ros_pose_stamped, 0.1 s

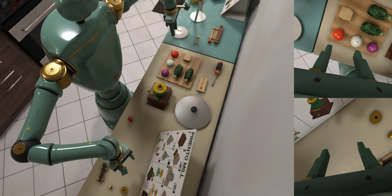R 469 -425 107, 29 -9 -95, -28 -96 1, 60. L 390 353 238, 23 3 -97, 14 -99 0, 46. Base. Camera 619 -411 940, -23 37 -90, 90 44 -5
right_pose: {position: {x: 0.4693, y: -0.4251, z: 0.1066}, orientation: {x: 0.978, y: -0.138, z: 0.154, w: 0.025}}
right_gripper: {position: 0.0598}
left_pose: {position: {x: 0.3905, y: 0.3528, z: 0.2383}, orientation: {x: -0.991, y: -0.070, z: -0.118, w: 0.008}}
left_gripper: {position: 0.0459}
base: {forward: 0.0000, left: 0.0000, turn_left: 0.000}

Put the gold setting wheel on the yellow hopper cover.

right_pose: {position: {x: 0.4746, y: -0.4824, z: 0.0901}, orientation: {x: 0.967, y: -0.193, z: 0.159, w: 0.038}}
left_pose: {position: {x: 0.3906, y: 0.3530, z: 0.2381}, orientation: {x: -0.991, y: -0.070, z: -0.118, w: 0.008}}
base: {forward: 0.0000, left: -0.0001, turn_left: 0.000}
